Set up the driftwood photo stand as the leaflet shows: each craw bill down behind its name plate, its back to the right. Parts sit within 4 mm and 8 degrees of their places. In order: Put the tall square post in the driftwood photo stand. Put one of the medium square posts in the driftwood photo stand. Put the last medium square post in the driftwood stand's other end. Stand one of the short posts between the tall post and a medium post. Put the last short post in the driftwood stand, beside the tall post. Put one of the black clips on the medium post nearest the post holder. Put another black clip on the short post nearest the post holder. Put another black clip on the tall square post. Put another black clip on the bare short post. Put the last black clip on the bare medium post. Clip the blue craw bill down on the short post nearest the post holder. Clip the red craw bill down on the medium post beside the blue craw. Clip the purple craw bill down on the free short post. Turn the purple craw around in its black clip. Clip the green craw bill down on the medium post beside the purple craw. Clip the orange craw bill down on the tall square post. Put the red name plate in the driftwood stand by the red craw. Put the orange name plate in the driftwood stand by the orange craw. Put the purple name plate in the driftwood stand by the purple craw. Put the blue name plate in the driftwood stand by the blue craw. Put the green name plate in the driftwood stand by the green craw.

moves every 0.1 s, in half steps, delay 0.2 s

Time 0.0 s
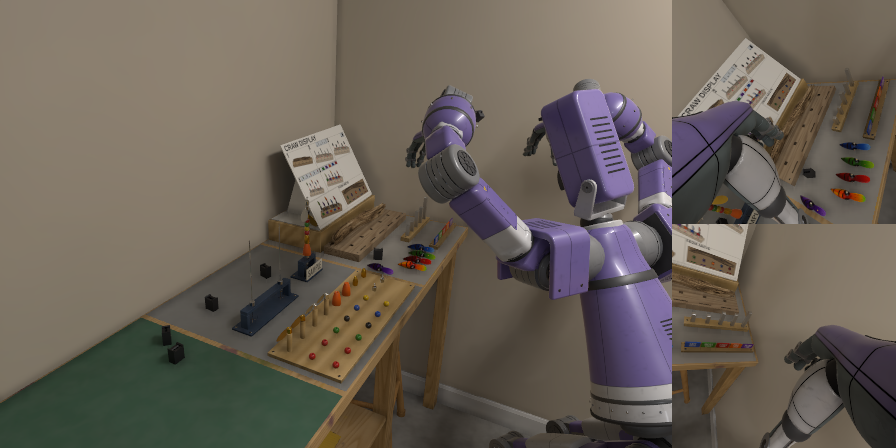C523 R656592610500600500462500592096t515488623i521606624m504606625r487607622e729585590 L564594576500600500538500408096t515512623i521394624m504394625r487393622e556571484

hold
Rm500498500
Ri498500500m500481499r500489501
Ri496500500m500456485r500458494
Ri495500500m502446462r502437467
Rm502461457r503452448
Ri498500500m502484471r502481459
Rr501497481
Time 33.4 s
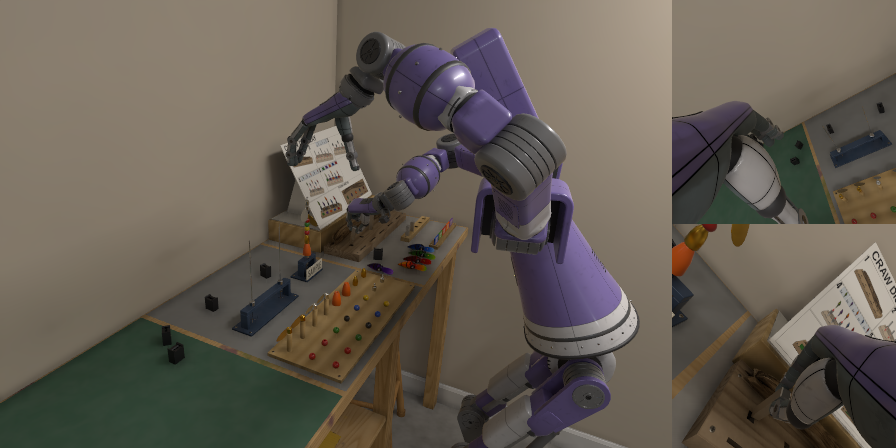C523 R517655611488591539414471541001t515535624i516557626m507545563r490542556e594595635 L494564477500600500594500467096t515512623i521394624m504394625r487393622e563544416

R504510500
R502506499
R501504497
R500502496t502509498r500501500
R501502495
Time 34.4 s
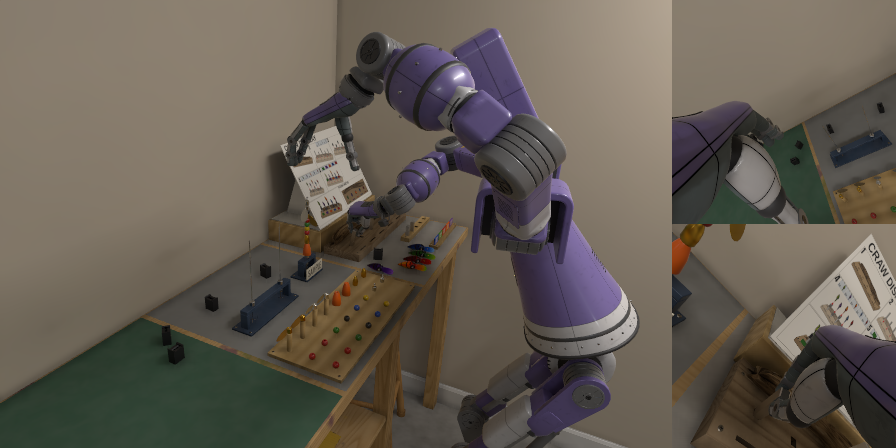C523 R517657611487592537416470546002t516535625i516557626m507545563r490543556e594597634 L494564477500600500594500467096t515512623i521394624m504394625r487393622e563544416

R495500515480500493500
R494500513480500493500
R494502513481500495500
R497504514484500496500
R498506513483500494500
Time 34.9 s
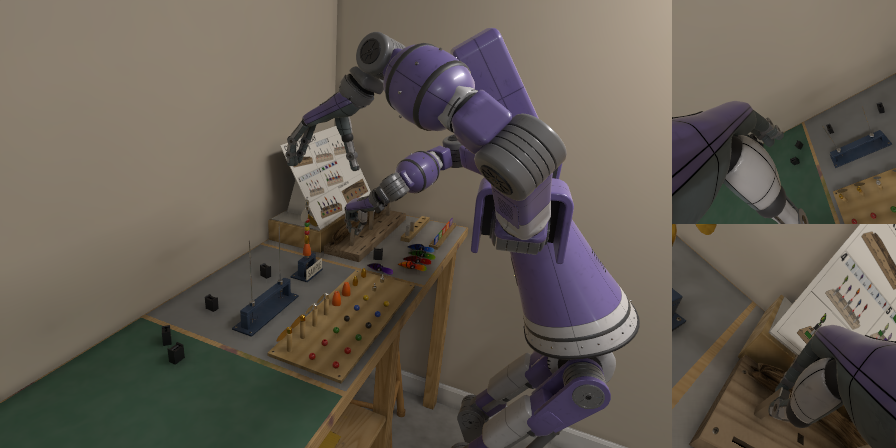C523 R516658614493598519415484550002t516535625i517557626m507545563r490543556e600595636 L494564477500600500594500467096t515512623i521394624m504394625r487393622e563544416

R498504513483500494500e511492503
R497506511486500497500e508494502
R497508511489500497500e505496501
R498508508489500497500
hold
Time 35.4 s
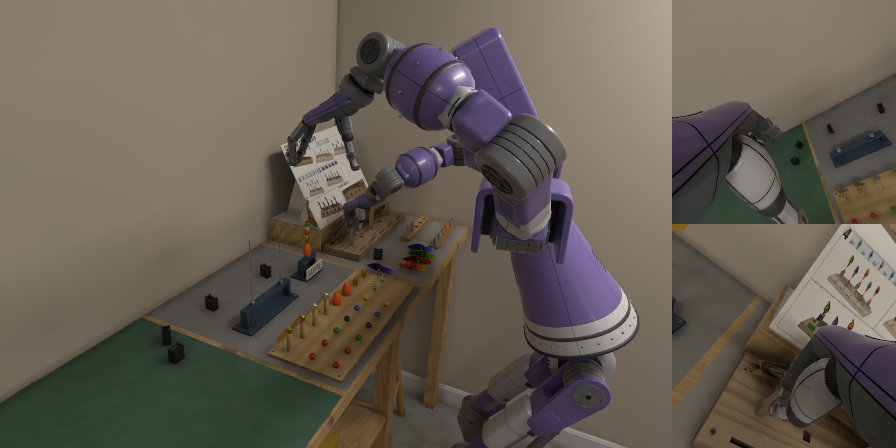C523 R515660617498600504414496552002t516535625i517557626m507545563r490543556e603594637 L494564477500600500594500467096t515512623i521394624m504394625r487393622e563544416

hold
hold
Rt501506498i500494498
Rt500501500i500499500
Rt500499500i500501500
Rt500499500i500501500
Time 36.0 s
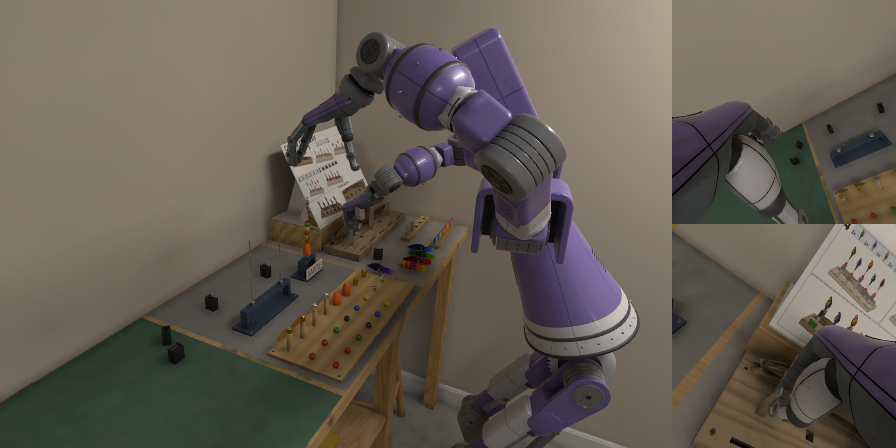C523 R515660618498600501414498552002t516534625i516557626m507545563r490543556e604594638 L494564477500600500594500467096t515512623i521394624m504394625r487393622e563544416

Rt500498500i500502500
Rt500497500i500503500
Rt500494499i499508499m500499503r500499503
Rt500496499i499506499r500499505
Rt500498500m500499507r500499505
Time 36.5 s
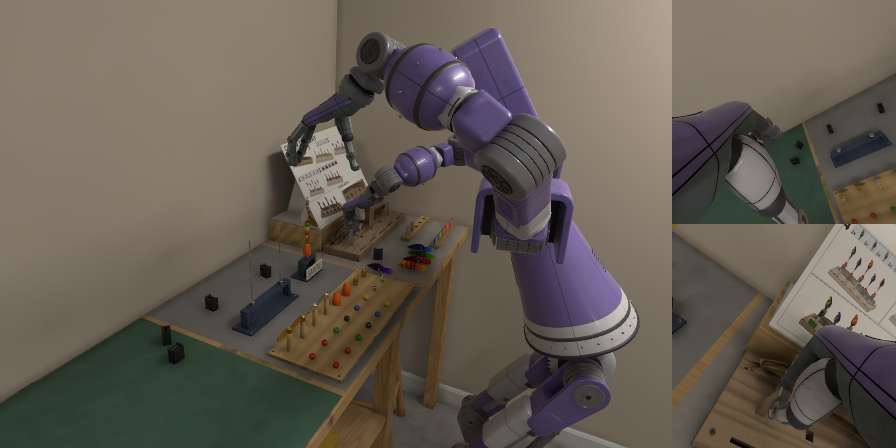C523 R515660618498600501414498552006t515531625i516560626m507545563r490543556e604594638 L494564477500600500594500467096t515512623i521394624m504394625r487393622e563544416

Rm499500505r500499505
R500492500m499501504r500499504
R500476500m500500502r500499504
R509462507i500499500m500500502
R528454520m500500502r500499501
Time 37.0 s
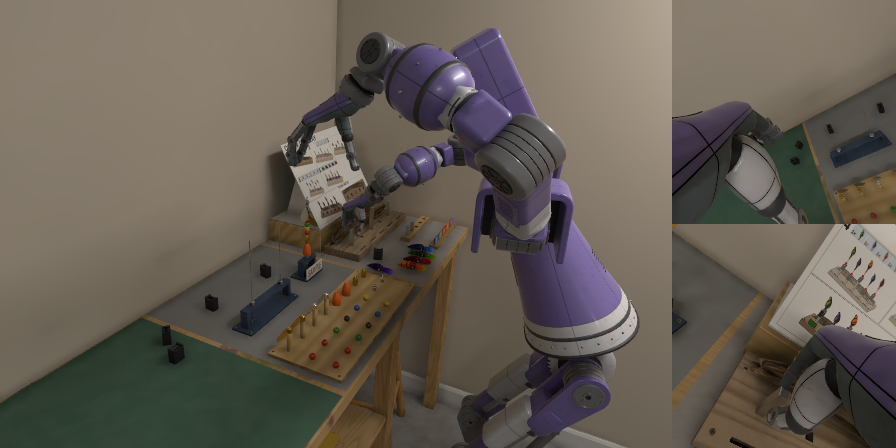C523 R515659618498600501414498552013t515528625i515566625m506544570r490541564e604594638 L494564477500600500594500467096t515512623i521394624m504394625r487393622e563544416

R552460537499498498500m500500502
R573476552
R588490562499498498500m500500501
R595502567499498498500m500500501
R594508565
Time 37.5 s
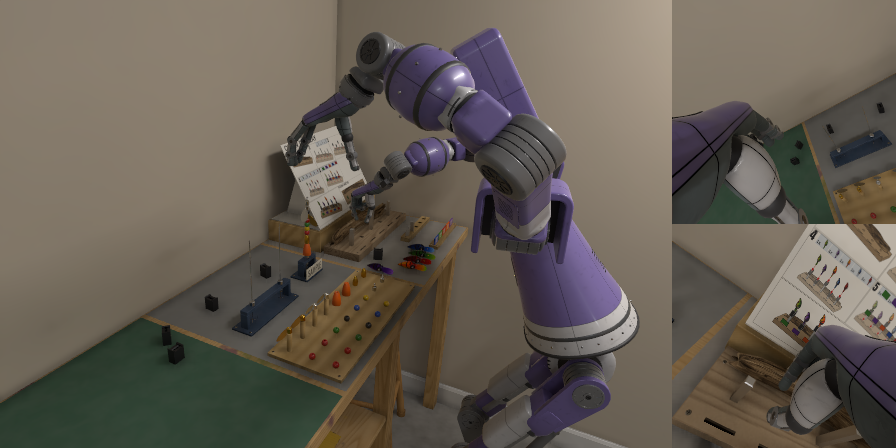C523 R525650624498600501414498551012t515528625i515565625m506544573r490540566e617592640 L494564477500600500594500467096t515512623i521394624m504394625r487393622e563544416

R594514565499498498500
R594516565499496498500
R593520566e596514466
R592526564499498498500e588514464
R591534562499498498500e577512466
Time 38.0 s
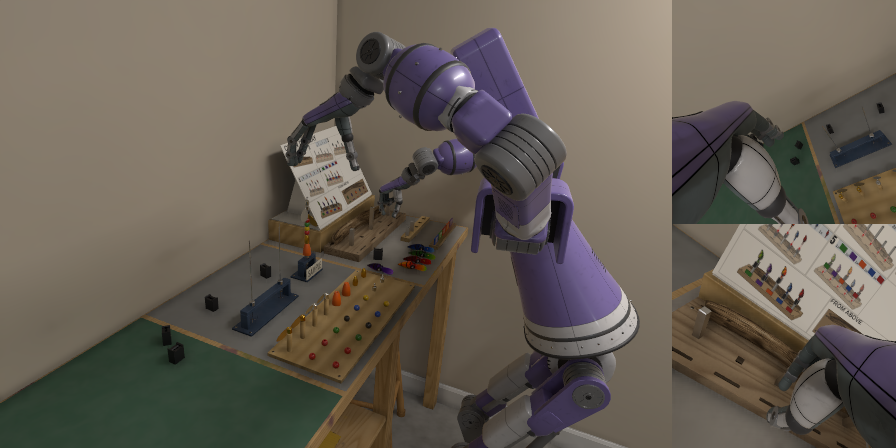C523 R552653643499600500413499549012t515528625i515565625m506544574r490540566e651595634 L494564477500600500594500467096t515512623i521394624m504394625r487393622e563544416

R577540555e557506471
R553548538500498500500e534504482
R528552520e510502494
R511542507e499502503
R503530501
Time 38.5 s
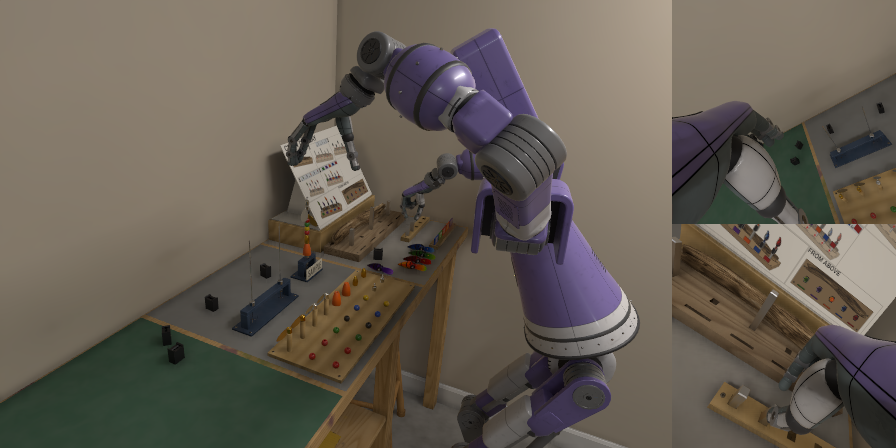C523 R570662656500600500412500547012t515528625i515565625m506544574r490540566e663597628 L494564477500600500594500467096t515512623i521394624m504394625r487393622e563544416

hold
R500504500
R500500500
hold
Rt500506500i500496500
R499498503i500495500
R498498504500498500500t500506500i500495500
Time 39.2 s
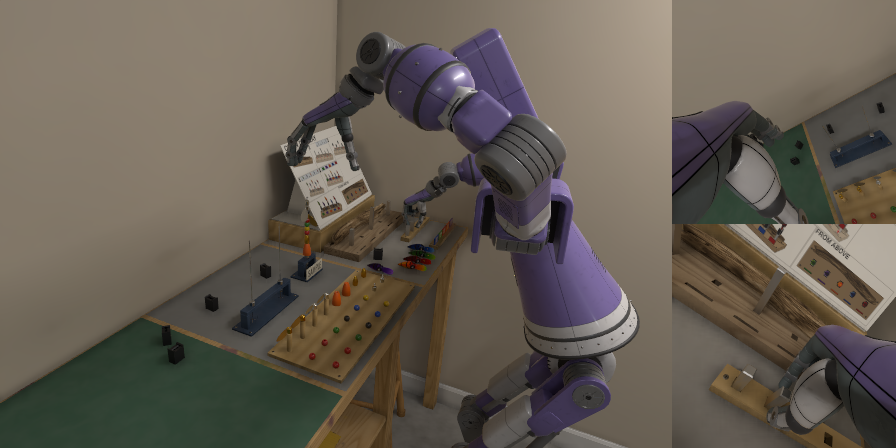C523 R572668657500600500412500547012t515528625i515565625m506544574r490540566e663597629 L494564477500600500594500467096t515512623i521394624m504394625r487393622e563544416

Rt500506500i501495500
Rt500505500i501495500
Rt500501500i500497500
Rt500505498i500495498m500500499
Rt501510496i502491496m500500497r500500497
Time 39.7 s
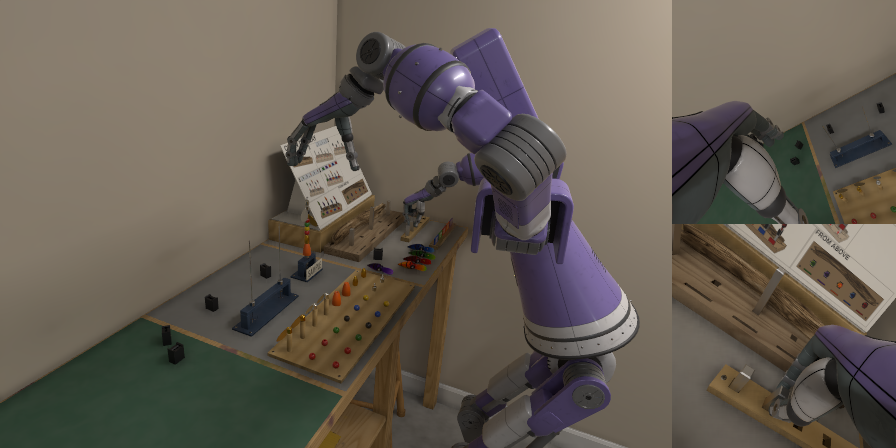C523 R571668657500600500411500546001t515535625i516559626m506544574r490540566e662597629 L494564477500600500594500467096t515512623i521394624m504394625r487393622e563544416

hold
Rt500510497i501491497m500500497r500500497
R500494500t501510497m500500497r500500497
R500482500m500500497
R494470501503500501500m500500497r500500497
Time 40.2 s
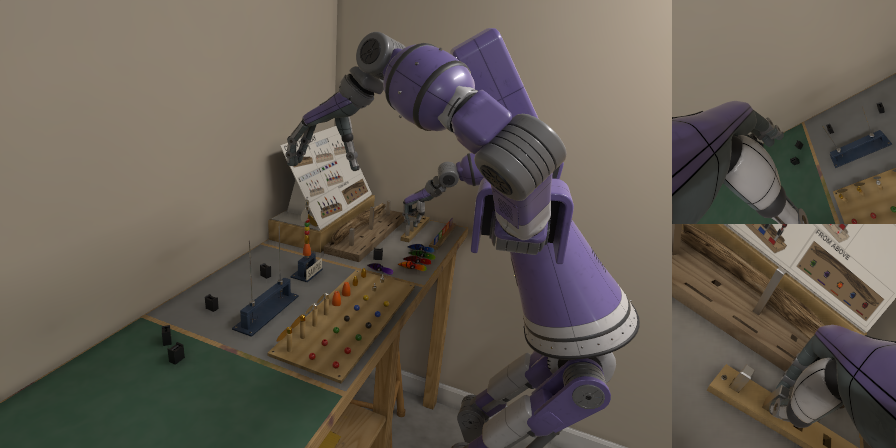C523 R571668657500600500411500546000t515536624i516558625m507544570r490540562e663597629 L494564477500600500594500467096t515512623i521394624m504394625r487393622e563544416

R481462507511500503500
R460460515519500505500m500500497r500501497
R435462520526500508500
R421470524531500509500m500500497r500501498
R416482527534500510500
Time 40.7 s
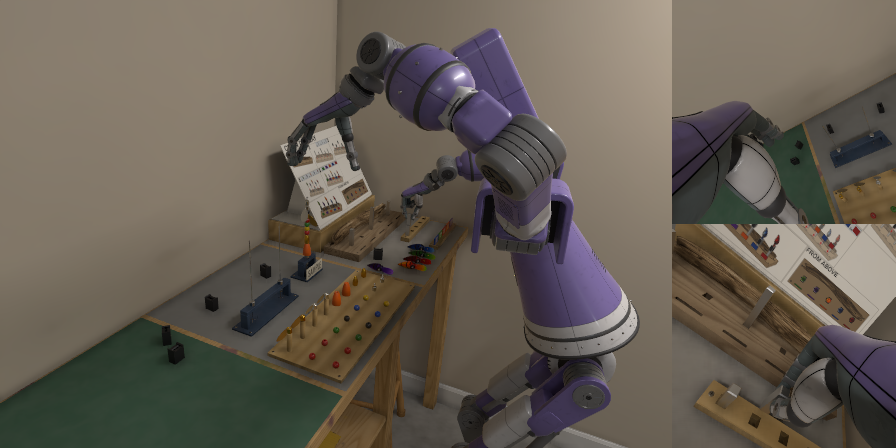C523 R567660659498600507411495546000t515536624i516558625m507544567r490540558e661597629 L494564477500600500594500467096t515512623i521394624m504394625r487393622e563544416

R420496526531500509500
R438512521523500507500m500501498r500502499
R457522514520500507500
R479526508515500505500
R492520502509500504500
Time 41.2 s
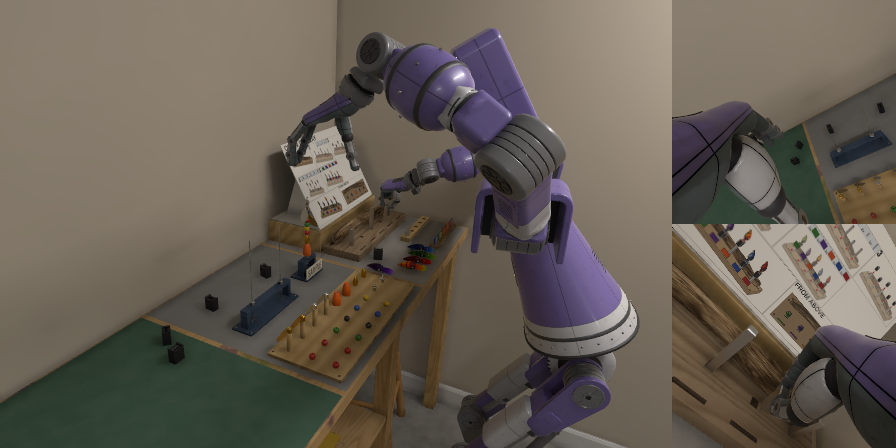C523 R547657666490594532413477542000t515536624i516558625m507545563r490542556e646596636 L494564477500600500594500467096t515512623i521394624m504394625r487393622e563544416

hold
hold
hold
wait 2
R502504499498502504500
R504508500497506507500
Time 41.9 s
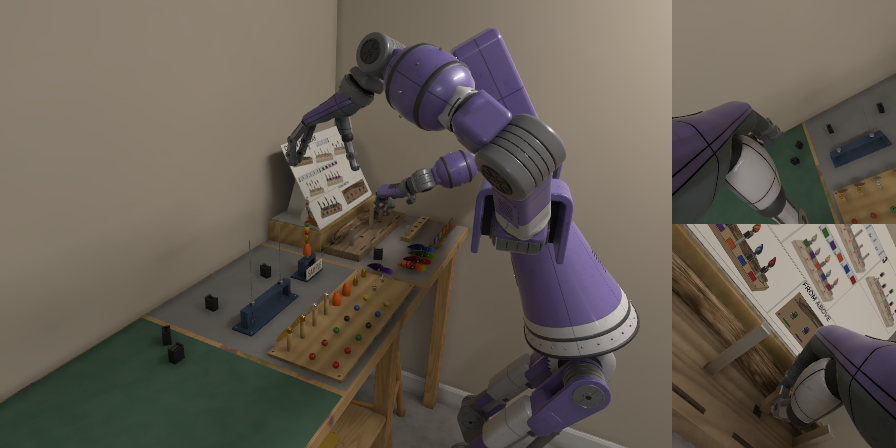C523 R544661667488591539413471541001t515536624i516558625m507545562r490543556e642596637 L494564477500600500594500467096t515512623i521394624m504394625r487393622e563544416

R504510500497506507500
R503508498
R501506497
R501504497
R501502497501500502500
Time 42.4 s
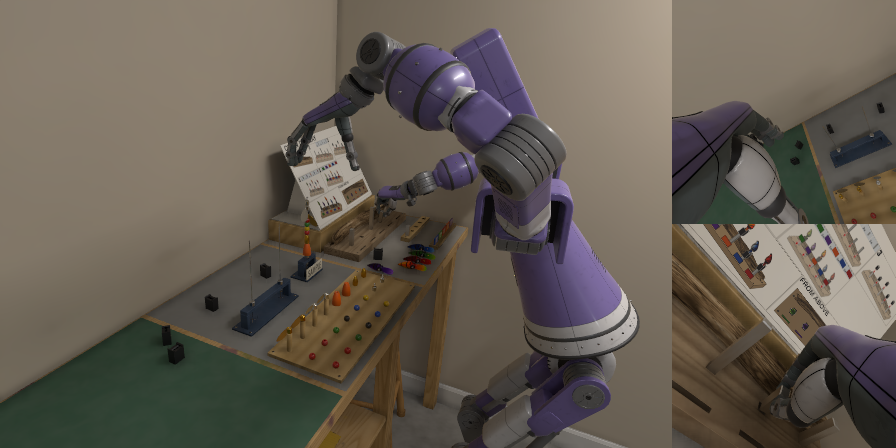C523 R545663667486592538416469544001t515536624i516558625m507545562r490543556e642597637 L494564477500600500594500467096t515512623i521394624m504394625r487393622e563544416

R501502495
R502502499495500499500
R498502508482500492500
R495502515472500491500
R495504515469500491500
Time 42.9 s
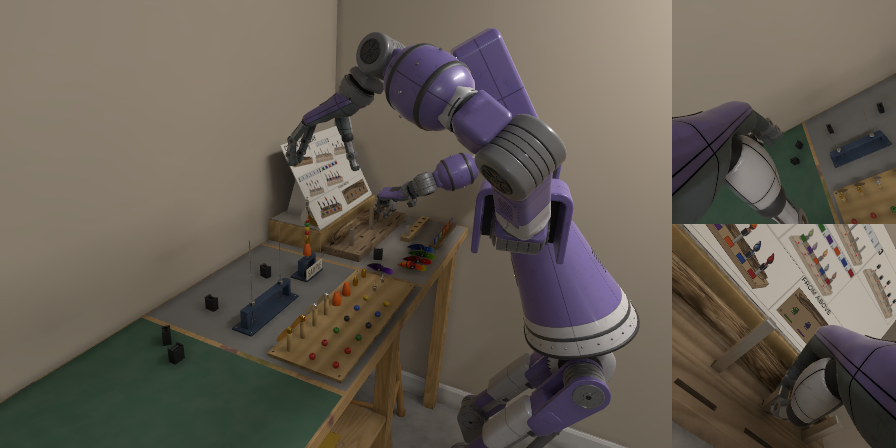C523 R545663667487594533415473546001t515536624i516558625m507545562r490543556e642596637 L494564477500600500594500467096t515512623i521394624m504394625r487393622e563544416

R497504514472500491500
R497504514474500492500
R495506512477500493500
R497508511480500493500
R498510508483500494500
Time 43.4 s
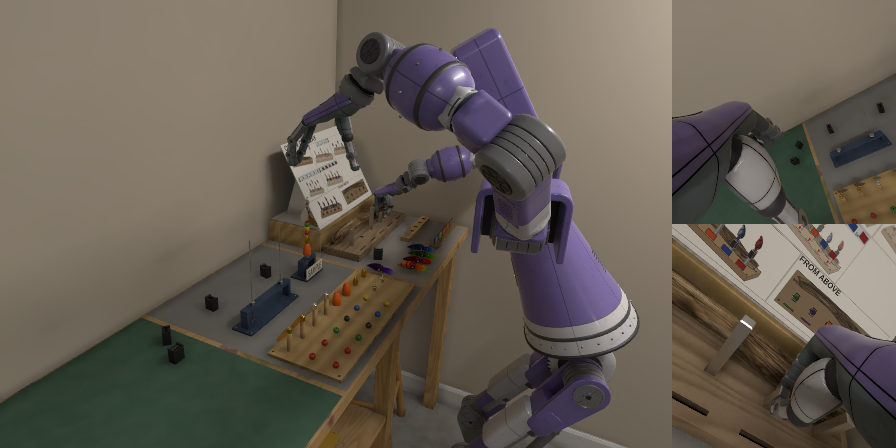C523 R544664669494599511414489550001t515536624i516558625m507545562r490543556e639596638 L494564477500600500594500467096t515512623i521394624m504394625r487393622e563544416

R499508505486500497500
R500506504492502498500
hold
R500500500
hold
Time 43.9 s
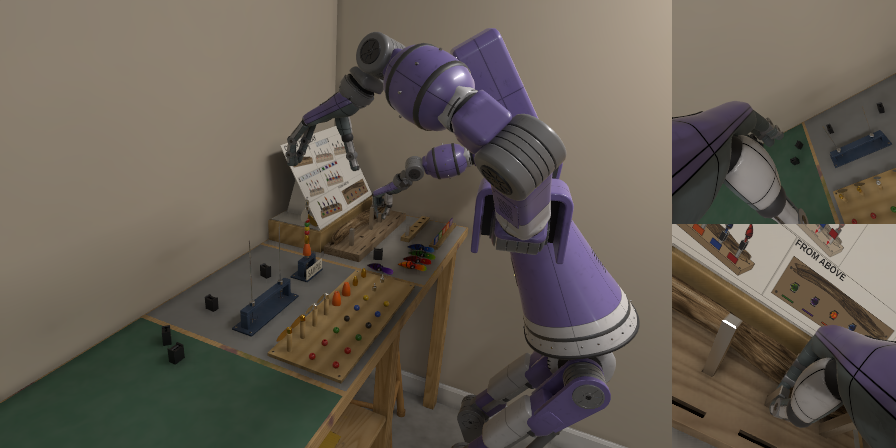C523 R544666671497600499414498551001t515536624i516558625m507545562r490543556e635596639 L494564477500600500594500467096t515512623i521394624m504394625r487393622e563544416

Rt501506498i501493498
Rt500502500i500498500
Rt500499500i500501500
Rt500499500i500501500
Rt500498500i500502500
Rt500498500i499502500
Rt500495500i499505500m500500502r500499502
Rt500495500m500500504r500499505
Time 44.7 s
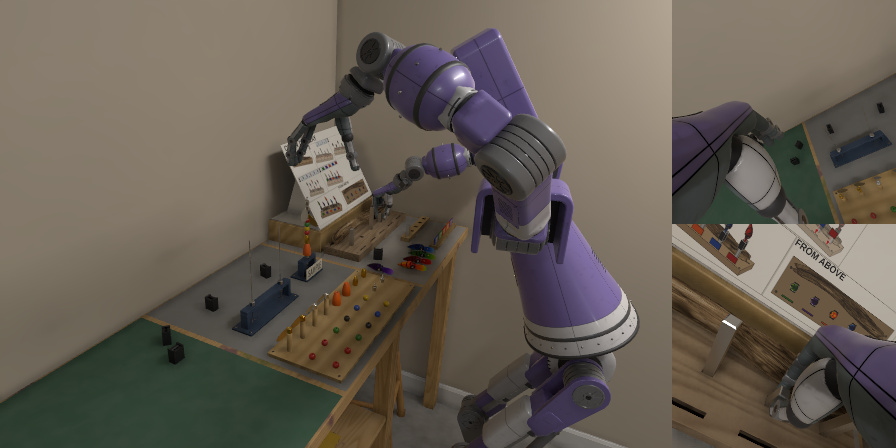C523 R544666671497600499414498551004t515534625i516561626m507545562r490543556e635596639 L494564477500600500594500467096t515512623i521394624m504394625r487393622e563544416

Rm500499508r500499505
Rm500499504r500499505
Rm500498505r500499505
Rm499499504r500499504
R500496500r500499503
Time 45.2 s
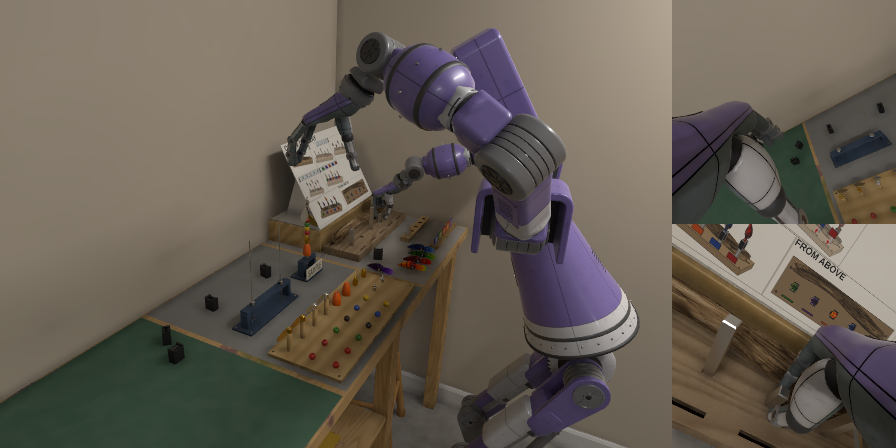C523 R544666671497600499414498551011t515529625i515566626m507544569r490542561e635596639 L494564477500600500594500467096t515512623i521394624m504394625r487393622e563544416

R500482500m500500502
R502466499500498500500m500501502
R508452493
R517448481
R537460460499498498500
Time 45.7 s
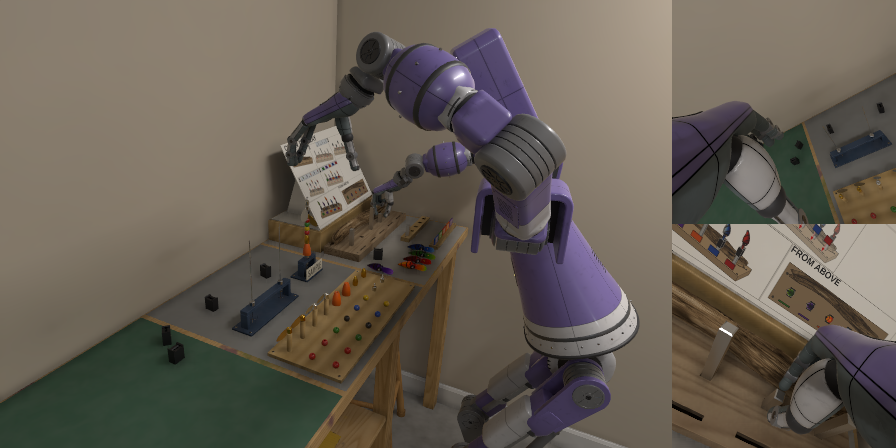C523 R544663671497600499414498551011t515528625i515566626m506543573r490540566e636595639 L494564477500600500594500467096t515512623i521394624m504394625r487393622e563544416

R556480441501496497500
R566500431501496497500e576516476 Le500500500
R567516428501496497500e573522470
R561526431499496498500
R553536441499496498500
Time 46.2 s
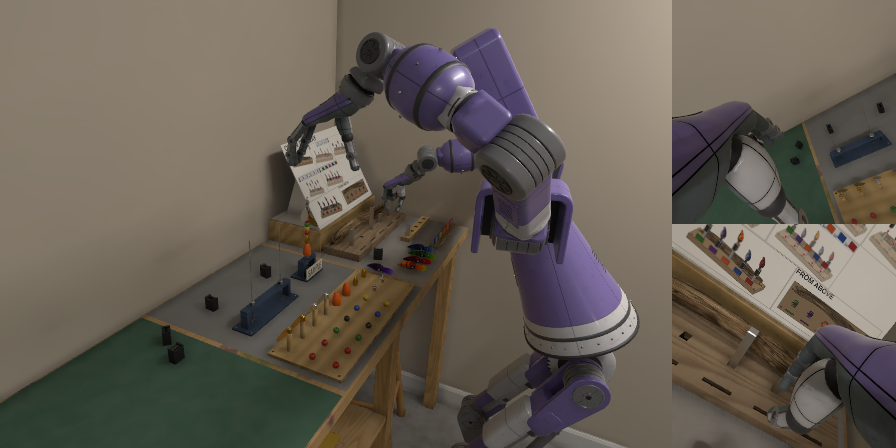C523 R556656658499600500413499549011t515528625i515566626m506544574r490540566e653597633 L494564477500600500594500467096t515512623i521394624m504394625r487393622e563544416

R535542461
R518542480499498498500
R508536493
R502526499
R498514501
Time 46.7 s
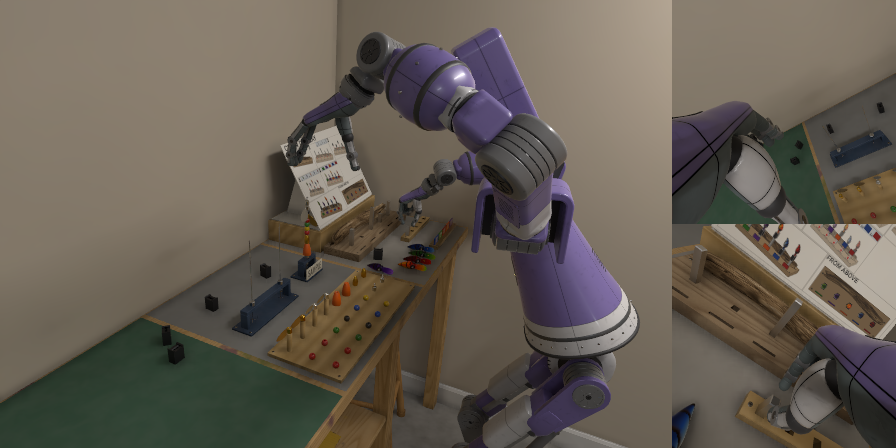C523 R566664647500600500412500547011t515528625i515566626m506544574r490540566e661599630 L494564477500600500594500467096t515512623i521394624m504394625r487393622e563544416

hold
R500500500
hold
Rt500504500i501495500
Rt500506500i501493500
Rt500506500i501493500
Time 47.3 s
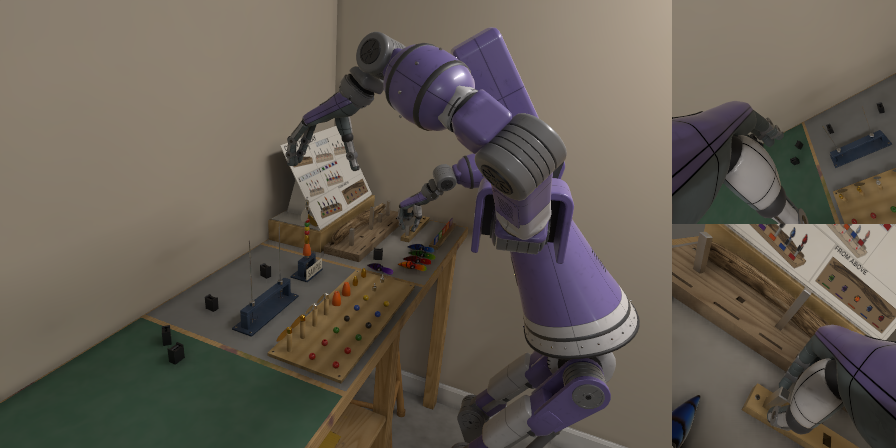C523 R566668647500600500411500546011t515529625i515566626m506544574r490540566e660599630 L494564477500600500594500467096t515512623i521394624m504394625r487393622e563544416

Rt500505500i501493500
Rt500505500i501493500
Rt500504498i500495498
Rt501508497i501491496m500500497r500500498
Rt501510497r500500497
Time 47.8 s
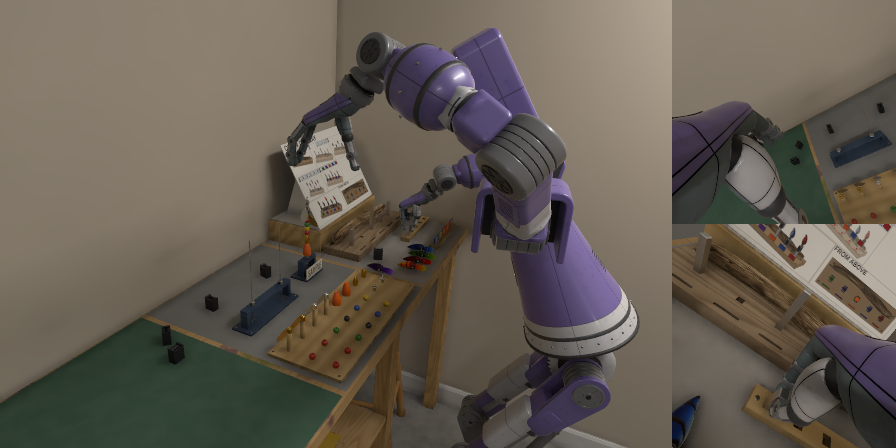C523 R566667647500600500411500546002t515534625i516557627m506544574r490540566e660599630 L494564477500600500594500467096t515512623i521394624m504394625r487393622e563544416

R500496500t501511497i502490497m500500497r500500497
R500484500m500500497r500500497
R495472499m500500497r500500497
R482464492505500501500
R460464484514500503500m500500497r500500497
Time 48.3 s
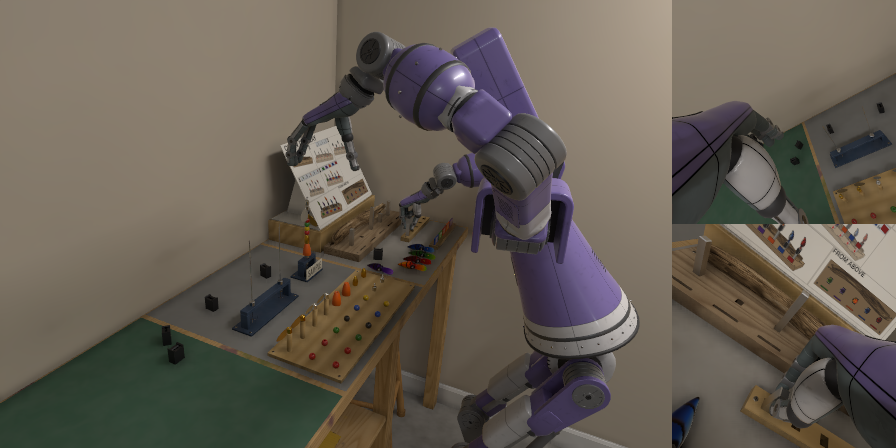C523 R566666647500600500411500546001t515535624i516557626m506544570r490540562e660599630 L494564477500600500594500467096t515512623i521394624m504394625r487393622e563544416

R435470473520500507500
R417478466523500507500m500500497r500501497
R407486460526500508500
R404492459526500508500m500500497
R409498461526500508500r500501499
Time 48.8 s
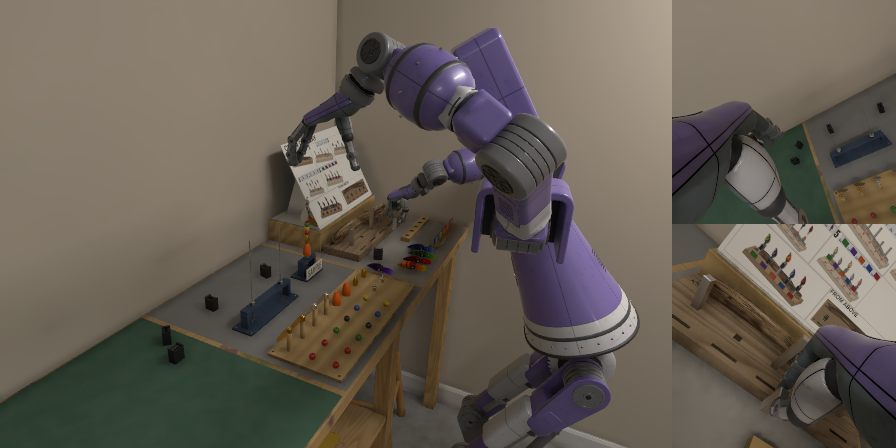C523 R551658641495599515412489546001t515535624i516557626m506544566r490541557e651597635 L494564477500600500594500467096t515512623i521394624m504394625r487393622e563544416

R413502463524500509500
R429508470520500507500e399488506
R447512478515500505500t502510497m500501499r499501499
R466514485511500503500
R483516491507500503500
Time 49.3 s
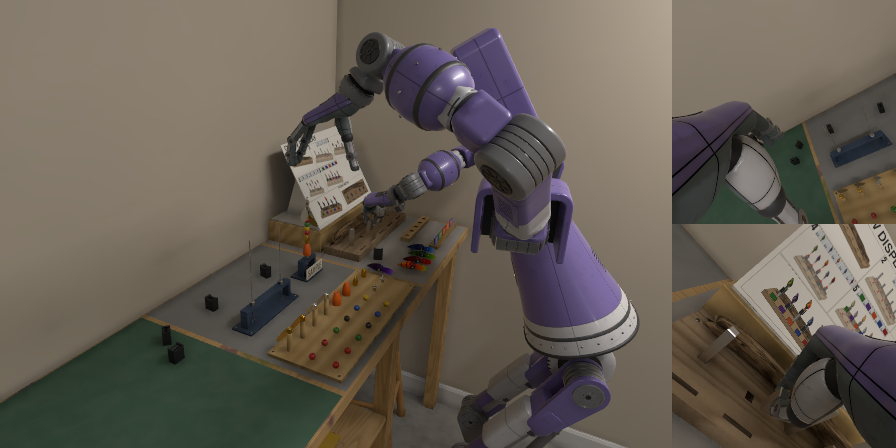C523 R529658633489593534413475542001t515535624i516557626m506544563r490542556e622594640 L494564477500600500594500467096t515512623i521394624m504394625r487393622e563544416

R493510497
hold
R500500500
hold
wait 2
R501500502
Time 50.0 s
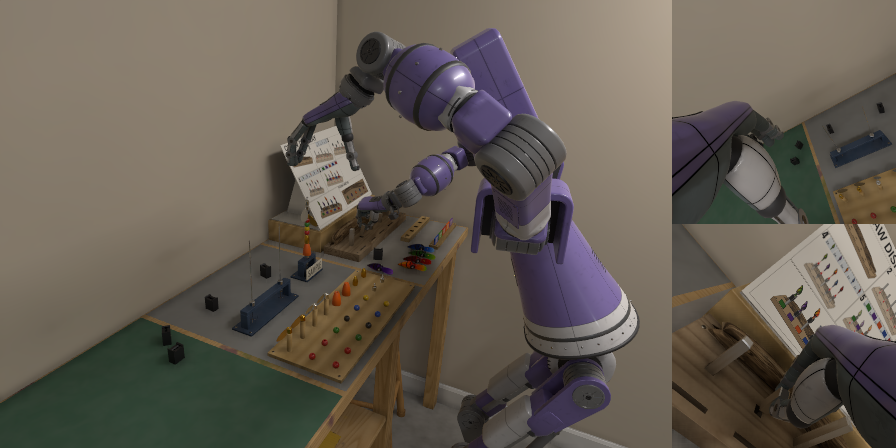C523 R526661632488592538413471541001t515535624i516557626m506545562r489543555e613594639 L494564477500600500594500467096t515512623i521394624m504394625r487393622e563544416

hold
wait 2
R501502502500504500500
R499506503498508501500
R499510503499510503500
R500508500499506503500
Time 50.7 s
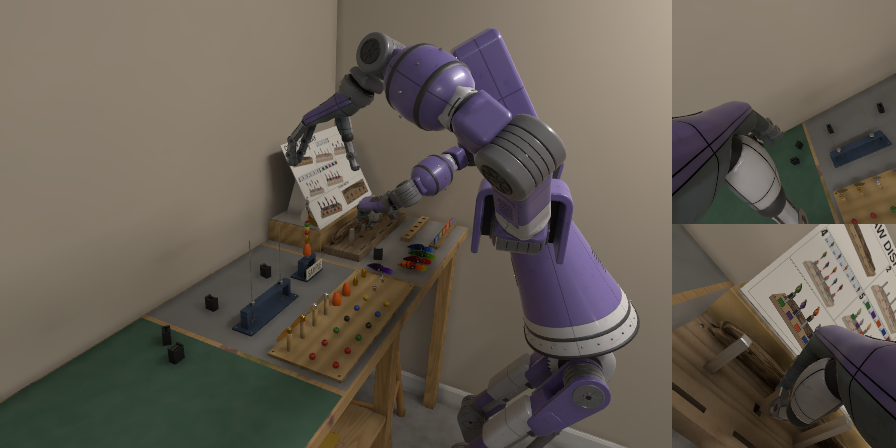C523 R526661632488592538415471543001t515535624i516557626m506545562r489543555e613594639 L494564477500600500594500467096t515512623i521394624m504394625r487393622e563544416

R501506497
R501504497
R501502497
R502502496
R502502499496500498500
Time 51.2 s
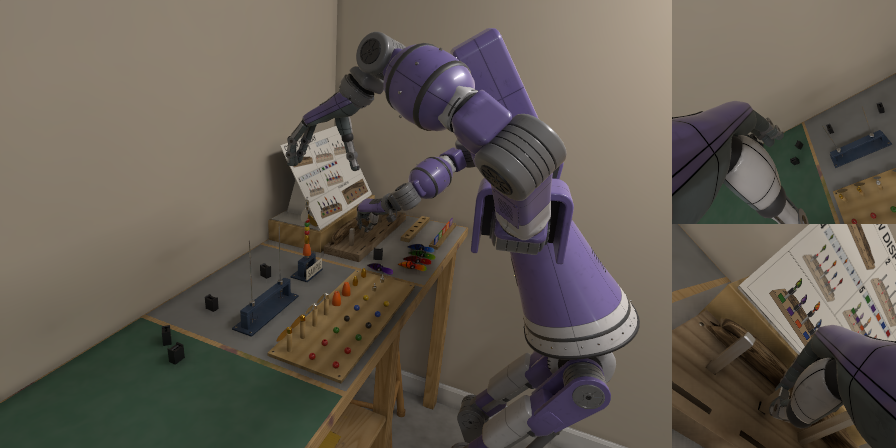C523 R526663632488592538416470546001t515535624i516557626m506545562r489543555e612595639 L494564477500600500594500467096t515512623i521394624m504394625r487393622e563544416

R499502505484500493500
R497502514474500492500
R496502516472500491500
R495502515472500491500
R495504512474500492500
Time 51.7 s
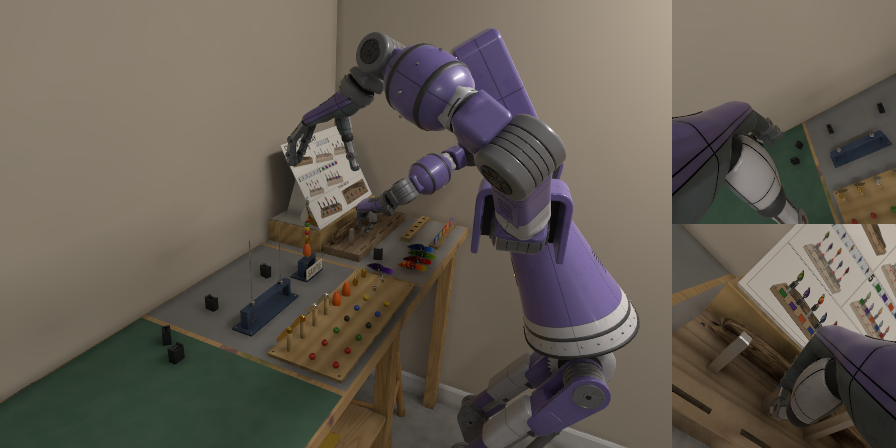C523 R526664633492596527415480549001t515535624i516557626m506545562r489543555e613594639 L494564477500600500594500467096t515512623i521394624m504394625r487393622e563544416

R495508512475500494500
R497508511478500494500
R497508511483500494500
R499508510485500495500
R499506505489500497500t502509497i501490496
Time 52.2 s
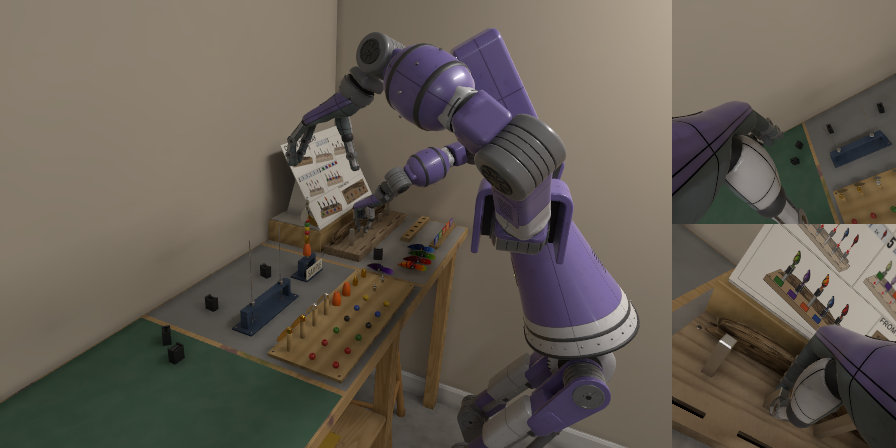C523 R525665635500600503414498551001t515535624i516557626m506545562r489543555e616593640 L494564477500600500594500467096t515512623i521394624m504394625r487393622e563544416

hold
hold
hold
Rt502508498i501492498
Rt501503499i501497499
Rt500499500i500500499
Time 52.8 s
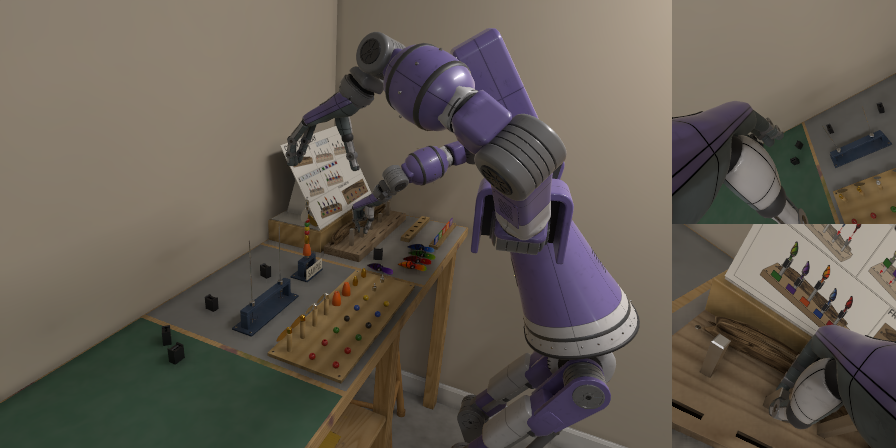C523 R525666636501600499414501551001t515535624i516557626m506545562r489543555e616593640 L494564477500600500594500467096t515512623i521394624m504394625r487393622e563544416

Rt500499500i500501500
Rt500499500i499502500
Rt500498500i499502500
Rt500496500i499505500m500500501r500500501
Rt500491500i500510500m500500502r500498505
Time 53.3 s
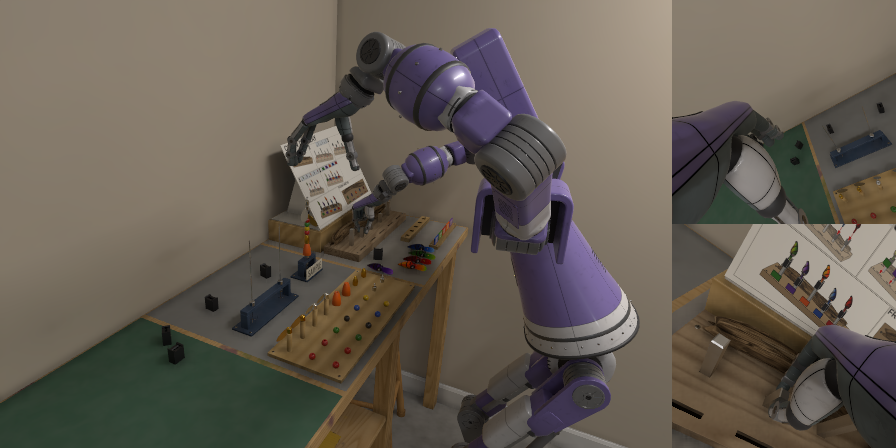C523 R525666636501600499414501551005t515533625i516559626m506545562r489543555e616593640 L494564477500600500594500467096t515512623i521394624m504394625r487393622e563544416

Rt500487500i500514500m500498507r501497506
Rt500486500i500515500m500497506r501498507
Rt500491500m500499507r500500505
Rm500500505r500500504
Rm500501504
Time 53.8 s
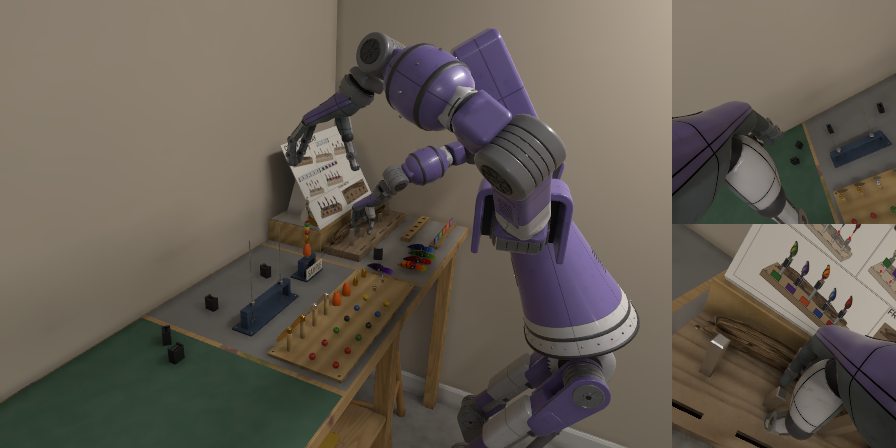C523 R525666636501600499414501551027t515517625i515576626m506543569r490540563e616593640 L494564477500600500594500467096t515512623i521394624m504394625r487393622e563544416

hold
R500498500
R500486500
R499470498
R505454488502494503500e517482501
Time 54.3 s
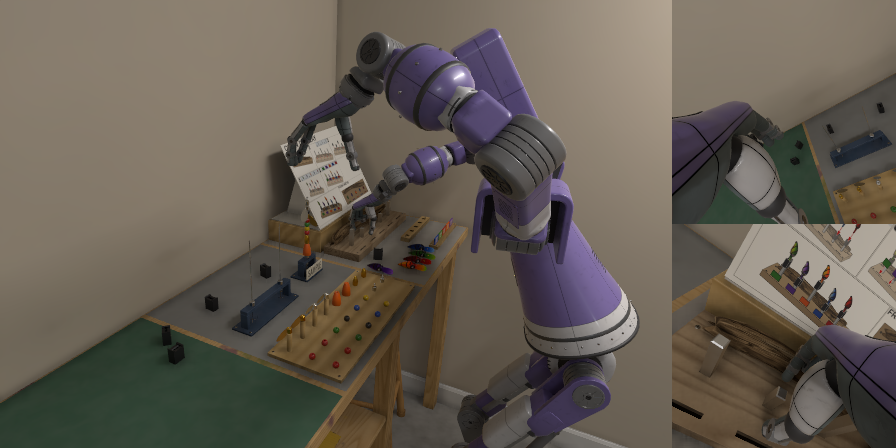C523 R525665636501600499414501551032t515515625i515579626m506544574r490540566e616593640 L494564477500600500594500467096t515512623i521394624m504394625r487393622e563544416

R512448474504484507500
R524460446503474510500
R534480420504466511500
R539506409505464513500
R537520410504466514500
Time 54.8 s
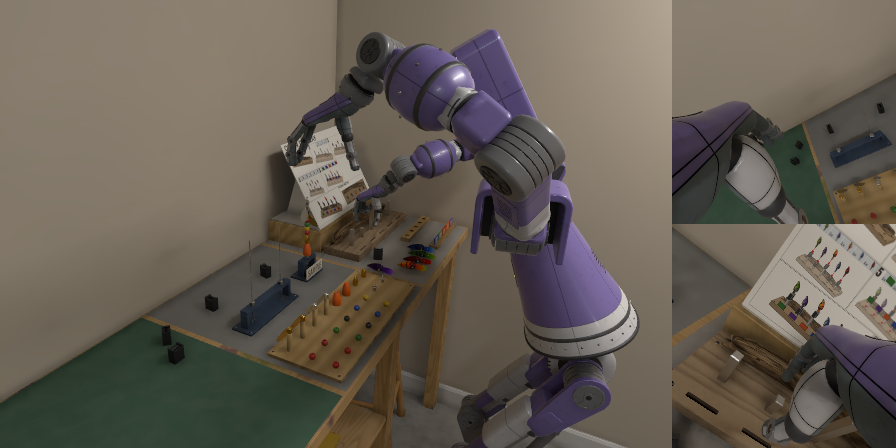C523 R529655625494600502407494536032t515515625i515579626m506544574r490540566e625591640 L494564477500600500594500467096t515512623i521394624m504394625r487393622e563545417

R532528425503470512500
R526530438503476510500
R518528459501482506500
R509522476500488504500
R504514491
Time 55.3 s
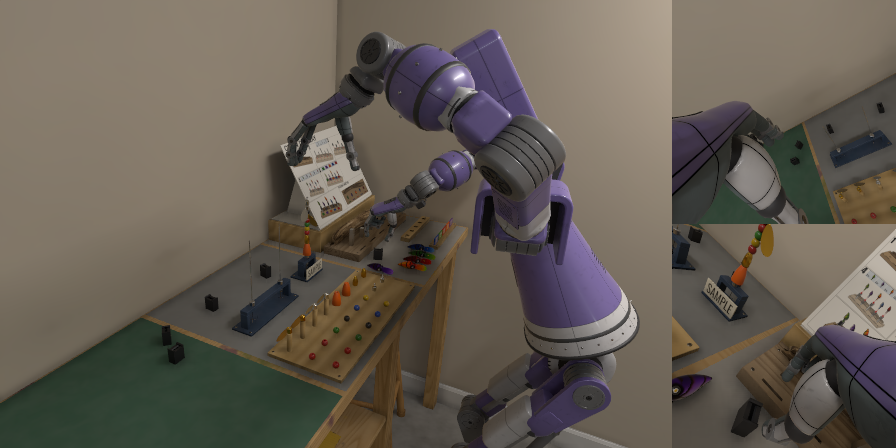C523 R536661608484599503402484513032t515515625i515579626m506544574r490540566e630595640 L494564477500600500594500467096t515512623i521394624m504394625r487393622e563545417

R502506496500498500500
hold
hold
R498512501498494501500t500503500i500498500
R499524503498490501500t500506500i500495500
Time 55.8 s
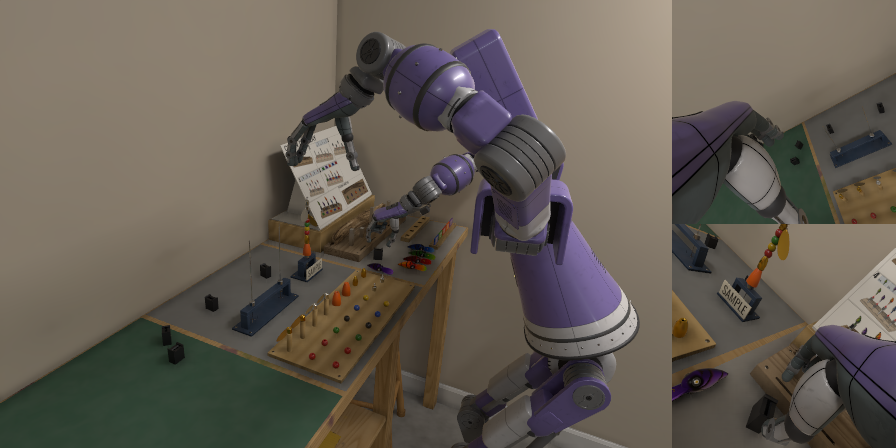C523 R537663606483598502402483509032t515515625i515579626m506544574r490540566e631596639 L494564477500600500594500467096t515512623i521394624m504394625r487393622e563545417

R501532502499492498500i500495500
R500532500500496500500t500505500i500494500
R500530500500498500500t500504500i500494500
R500524500t500505500i500494500
R500512500t500505500i500494500
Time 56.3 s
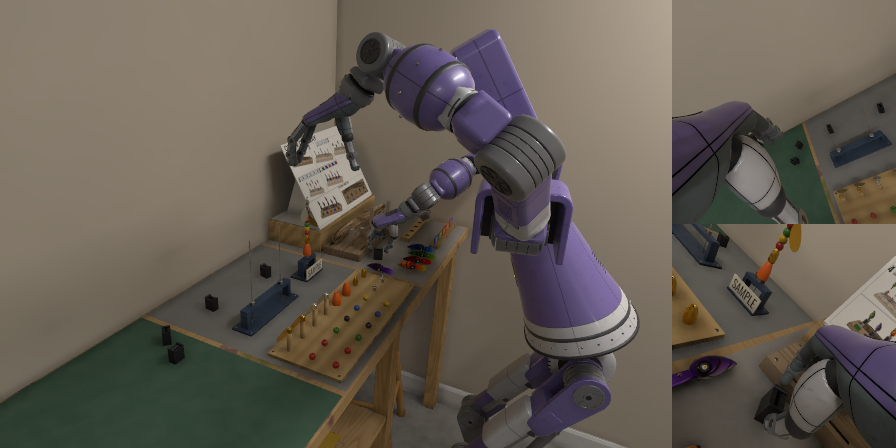C523 R537671606483598501402483504021t515522625i515571626m506544574r490540566e629597640 L494564477500600500594500467096t515512623i521394624m504394625r487393622e563545416

Rt500505500i500494500
Rt500502500i500496500
Rt500505499i500495499
Rt500509497i501491497m500500497r500500497
R500498500i501491497
R500484500t500511497i501489497m500500497r500500497
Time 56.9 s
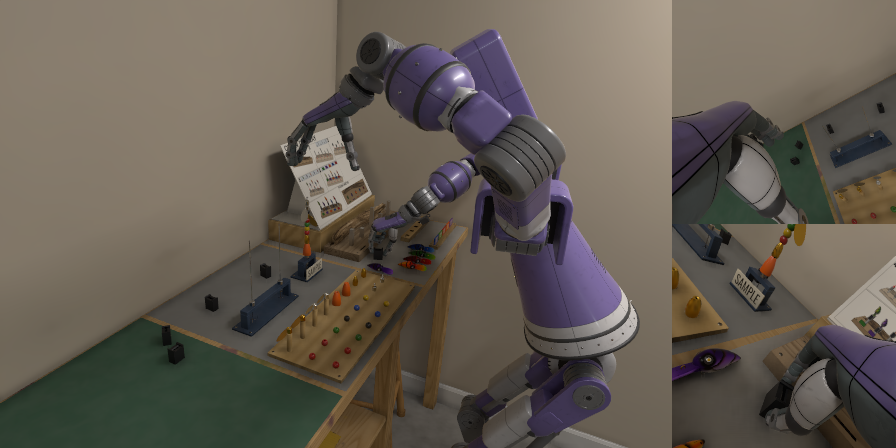C523 R537672606483599501402483504014t515525625i515566626m506544574r490540566e629598640 L494564477500600500594500467096t515512623i521394624m504394625r487393622e563545416

R502466503t501511498i501490498m500500497r500500497e513486499
R505450516500504500500m500500497
R509438532498510501500m500500497r500500497
R519442559500514500500
R524444583500516500500m500500497r500501497
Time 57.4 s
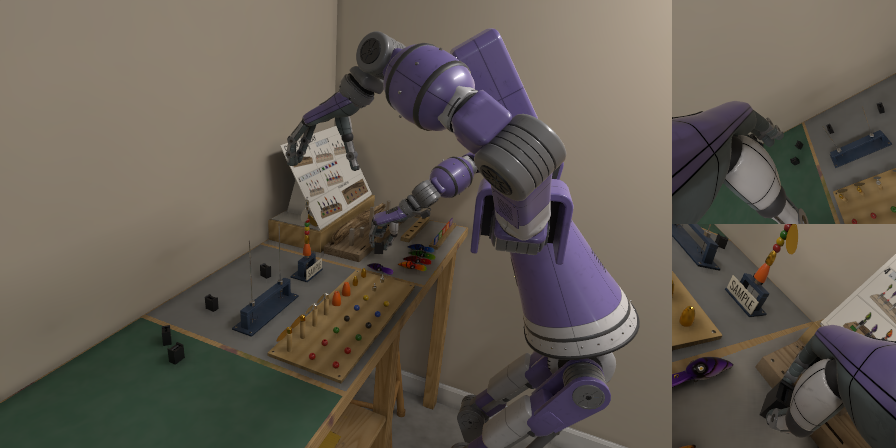C523 R537664608483598501402483506014t515526624i515565626m507544569r490540561e634595639 L494564477500600500594500467096t515512623i521394624m504394625r487393622e563544416

R529456599500516500500
R528464606500516500500m500500497r500501498
R529472611500516500500
R527478612500516500500
R525484608502516499500m500501498r500501499
